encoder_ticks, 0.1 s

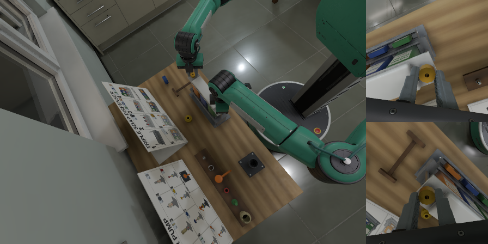R joints 64 41 -59 94 -109 104 165, 630 -259 193, 0 0 -100, -87 50 0, 24. L joints 86 11 -91 84 -94 88 -132, 598 -40 193, 0 0 -100, 42 91 0, 24. Torso joints 691. Camera 760 226 958, 2 -35 -94, -90 41 -17
2778,2514,1375,3114,803,3227,3927,24,3022,2177,1014,3004,975,3047,543,24,691

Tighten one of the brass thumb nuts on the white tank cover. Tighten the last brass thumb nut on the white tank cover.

2777,2512,1375,3112,806,3226,3927,0,3021,2177,1013,3001,975,3047,543,0,691
